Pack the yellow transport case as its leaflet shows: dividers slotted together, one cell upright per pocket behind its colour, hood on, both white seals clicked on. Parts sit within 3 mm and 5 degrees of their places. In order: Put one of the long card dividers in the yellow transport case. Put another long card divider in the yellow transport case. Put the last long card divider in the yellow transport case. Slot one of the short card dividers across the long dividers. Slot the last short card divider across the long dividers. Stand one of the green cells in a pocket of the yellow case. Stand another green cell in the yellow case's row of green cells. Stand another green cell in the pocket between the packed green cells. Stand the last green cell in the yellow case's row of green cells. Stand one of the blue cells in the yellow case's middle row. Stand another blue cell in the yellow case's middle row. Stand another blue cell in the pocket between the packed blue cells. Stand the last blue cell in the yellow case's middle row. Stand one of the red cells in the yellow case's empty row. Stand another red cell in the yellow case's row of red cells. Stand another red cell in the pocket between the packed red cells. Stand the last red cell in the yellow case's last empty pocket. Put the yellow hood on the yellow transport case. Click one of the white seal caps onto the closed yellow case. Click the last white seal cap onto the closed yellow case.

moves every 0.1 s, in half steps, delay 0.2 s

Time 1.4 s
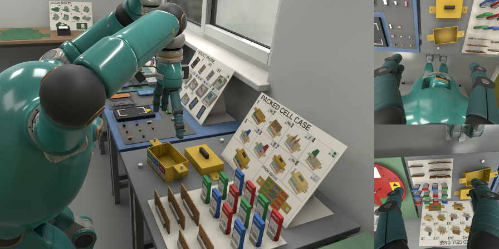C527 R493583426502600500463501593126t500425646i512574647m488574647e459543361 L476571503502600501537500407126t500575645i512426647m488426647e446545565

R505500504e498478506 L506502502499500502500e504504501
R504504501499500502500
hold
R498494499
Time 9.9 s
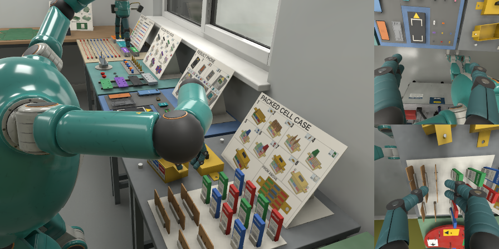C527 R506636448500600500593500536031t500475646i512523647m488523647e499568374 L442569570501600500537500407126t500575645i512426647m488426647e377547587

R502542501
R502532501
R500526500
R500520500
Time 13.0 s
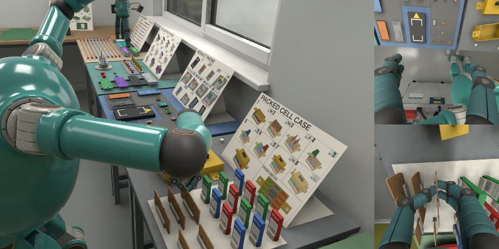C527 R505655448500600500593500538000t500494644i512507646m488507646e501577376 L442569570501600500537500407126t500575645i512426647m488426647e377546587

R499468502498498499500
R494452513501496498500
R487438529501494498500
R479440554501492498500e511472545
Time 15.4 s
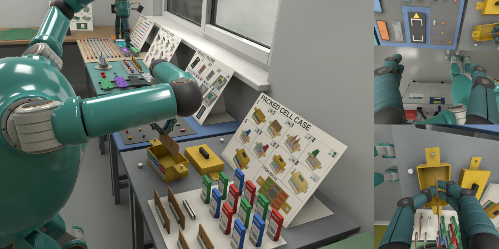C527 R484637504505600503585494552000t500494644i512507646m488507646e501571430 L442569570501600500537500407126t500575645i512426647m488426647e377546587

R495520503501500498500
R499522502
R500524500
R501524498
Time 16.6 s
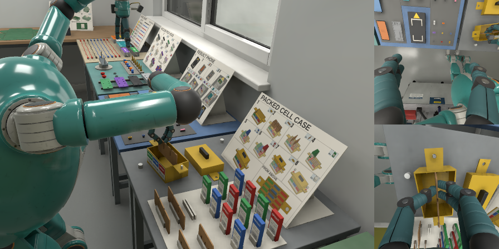C527 R483648505505600503585494552000t500494644i512507646m488507646e501577432 L442569570501600500537500407126t500575645i512426647m488426647e377546587

R500536500
R500524500
R500514500
hold
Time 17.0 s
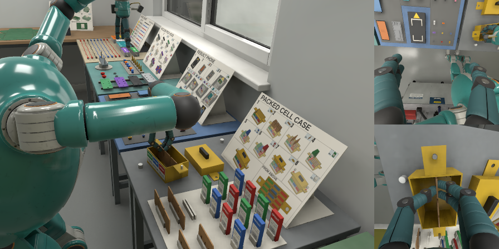C527 R483656505505600503585494552000t500494644i512507646m488507646e501581433 L442569570501600500537500407126t500575645i512426647m488426647e377546587

hold
R500498500t500521488i500482491m500482491
R500496500t500507497i500494498m500494498
R502492501t500499500i500501500m500501500
R500488500t500498500i500502500m500502500
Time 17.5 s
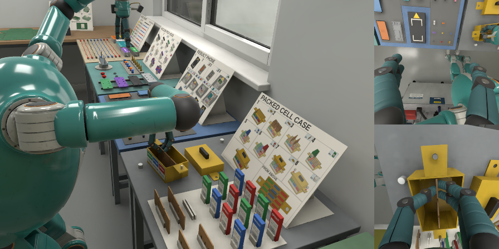C527 R483657505505600503585494552000t500493645i512507646m488507646e501582433 L442569570501600500537500407126t500575645i512426647m488426647e377546587

R500486500t500497499i500503499m500503499
R501484498t500497499i500504499m500504499
R503480490499502502500t500487500i500512500m500512500
R505478476498504501500t500486501i500513501m500513501
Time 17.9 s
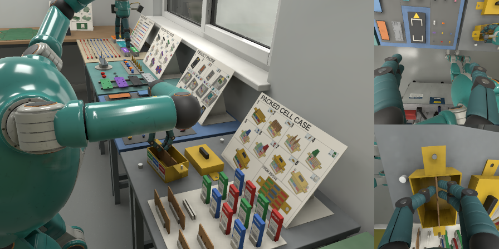C527 R483654505505600503585494552003t500490645i512510646m488510646e501581433 L442569570501600500537500407126t500575645i512426647m488426647e377546587

R510480447498506501500
R516486419499508502500e521480425
R519492403499508504500
R520496400497506503500
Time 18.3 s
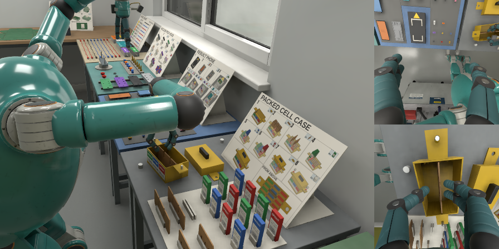C527 R485650494504600502588495548029t500476645i512523647m488523647e504577422 L442569570501600500537500407126t500575645i512426647m488426647e377547587

R521498398498504501500
R521500396498504501500
R520500395498506501500e492484397
R521500398498506501500
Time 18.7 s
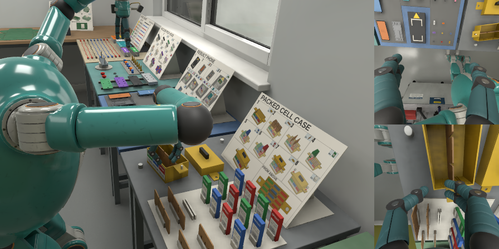C527 R490649471503600501589497545030t500476645i512523647m488523647e506575399 L442569570501600500537500407126t500575645i512426647m488426647e377547587

R519502403498504501500
R517504409497506503500
R515504431497508503500
R509504457498508501500
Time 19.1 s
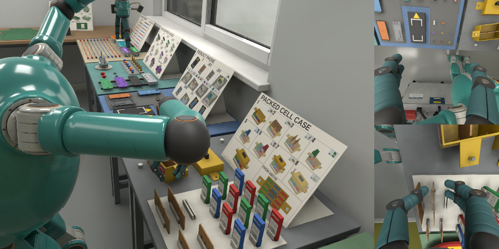C527 R493649452502600500591498541030t500476645i512523647m488523647e503573382 L442569570501600500537500407126t500575645i512426647m488426647e377547587

R503502482
hold
R500500500
hold
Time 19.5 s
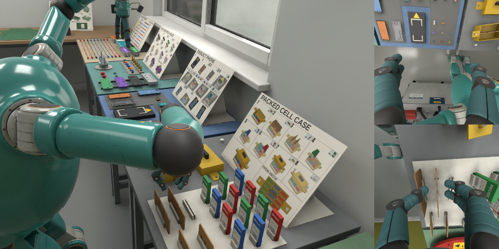C527 R495650444501600499593499537030t500476645i512523647m488523647e499572372 L442569570501600500537500407126t500575645i512426647m488426647e377547587

R500502500t500504500i500495500m500496500
R499514502499500502500t500505500m500495500
R499528502t500505500i500494500m500495500
R501532502t500505500i500494500m500495500
R501526502502500501500t500505500i500494500m500495500
R500514500t500505500i500494500m500495500
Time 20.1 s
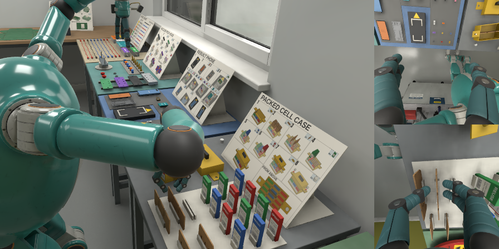C527 R494654444500600499593501537021t500480645i512518647m488519647e500575373 L442569570501600500537500407126t500575645i512426647m488426647e377547587

R500504500t500505500i500494500m500495500
Rt500505500i500494500m500495500
Rt500505500i500494500m500495500
Rt500505500i500494500m500494500
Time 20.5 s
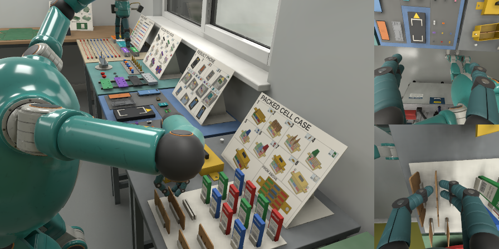C527 R495656444500600499593500537010t500486645i512512647m488514647e500576373 L442569570501600500537500407126t500575645i512426647m488426647e377547587

Rt500505500m500494500
Rt500501500i500498499m500497500
Rt500511494i500490495m500492496
Rt500522487i500481490m500484491
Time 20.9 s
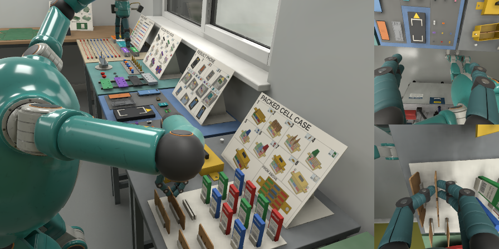C527 R494656444500600499593500537000t500490646i512507648m488508647e500576373 L442569570501600500537500407126t500575645i512426647m488426647e377547587

Rt500529481i500475486m500478487
hold
hold
R498492499
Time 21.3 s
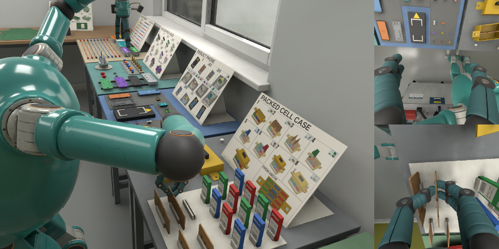C527 R495656444500600499593500537000t500492645i512506647m488506646e500576373 L442569570501600500537500407126t500575645i512426647m488426647e377547587

R498482499e498484499
R500478500
R500478500
R498474499500498500500
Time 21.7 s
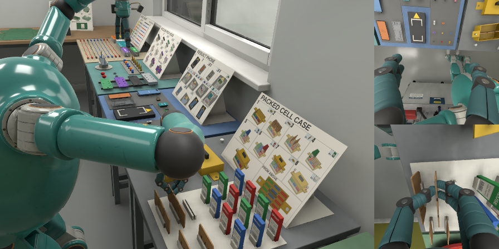C527 R495653444500600500593500537000t500492644i512506647m488506646e499573373 L442569570501600500537500407126t500575645i512426647m488426647e377547587

R499462504
R498446520500496500500
R495438543501492498500
R492444569501492498500
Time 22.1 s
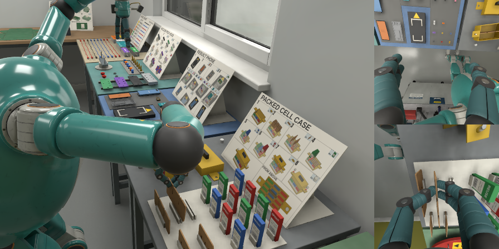C527 R494647445500600500592500538000t500493644i512506647m488506646e499571372 L442569570501600500537500407126t500575645i512426647m488426647e377547587

R490460587501492498500e522482584
R491474598501492498500
R490486601501494498500
R489494603502496499500
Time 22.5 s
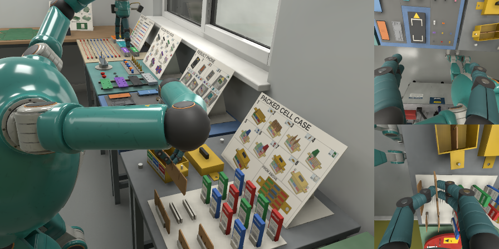C527 R493636461502600500590498544000t500493644i512506647m488506646e502567385 L442569570501600500537500407126t500575645i512426647m488426647e377547587

R490498601502496499500
R490500601501496498500
R487500603501496498500e488502601
R489502597503496497500e483500591
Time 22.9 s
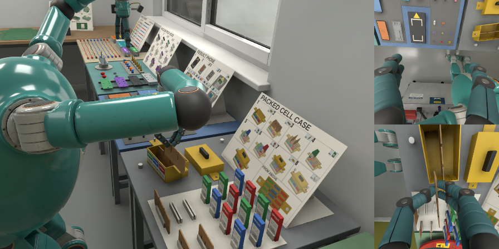C527 R491635486503600501588497548000t500493644i512506647m488506646e505568413 L442569570501600500537500407126t500575645i512426647m488426647e377546587

R490506587503494497500e482508580
R493510565502494499500e484510560
R496508541502494499500t500527483i500475486
R499504518
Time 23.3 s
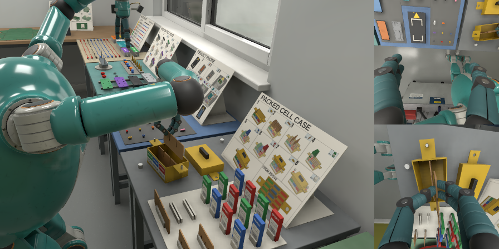C527 R489636505504600501586496551000t500493644i512506647m488506646e501569431 L442569570501600500537500407126t500575645i512426647m488426647e377547587

hold
hold
R499504502503502497500
R499510504504504495500
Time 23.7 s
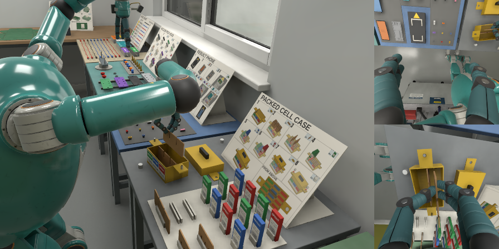C527 R489637507505600502585495552000t500493644i512506647m488506646e500570433 L442569570501600500537500407126t500575645i512426647m488426647e377547587

R499514502504502495500
R500518500
R500522500
R500526500500502500500
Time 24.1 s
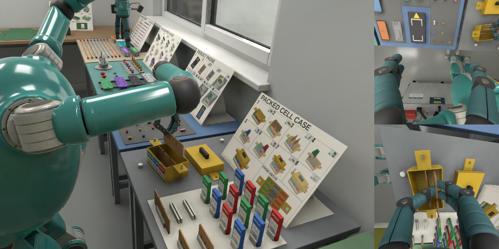C527 R488639508508600505586491551000t500493644i512506647m488506646e500570433 L442569570501600500537500407126t500575645i512426647m488426647e377547587

R500526500
R500522500
R500512500
hold
